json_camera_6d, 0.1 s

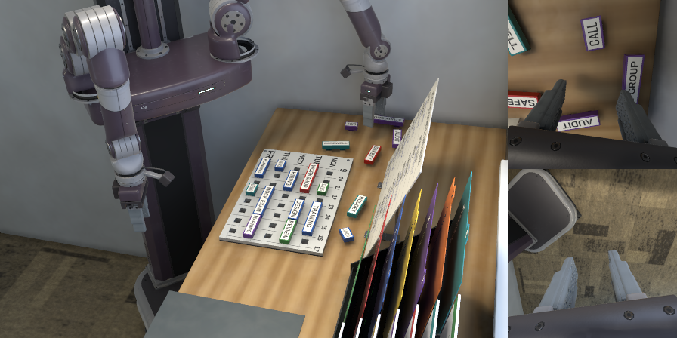R -270 122 1616, 8 80 59, -2 59 -81, 42. L 350 -154 1960, 7 81 58, 56 -52 65, 66. Base. Camera 1106, -8 -80 -59
{"right": {"position": [-0.270, 0.122, 1.616], "rotation": [0.997, -0.052, -0.062, -0.019, 0.592, -0.806], "gripper": 0.042}, "left": {"position": [0.350, -0.154, 1.960], "rotation": [-0.827, -0.278, 0.489, 0.558, -0.516, 0.650], "gripper": 0.066}, "base": [0.000, 0.000, 0.000]}

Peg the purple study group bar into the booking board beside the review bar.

{"right": {"position": [-0.270, 0.122, 1.616], "rotation": [0.997, -0.053, -0.063, -0.020, 0.592, -0.805], "gripper": 0.042}, "left": {"position": [0.375, -0.168, 1.982], "rotation": [-0.909, -0.189, 0.371, 0.410, -0.562, 0.718], "gripper": 0.066}, "base": [0.000, 0.000, 0.000]}
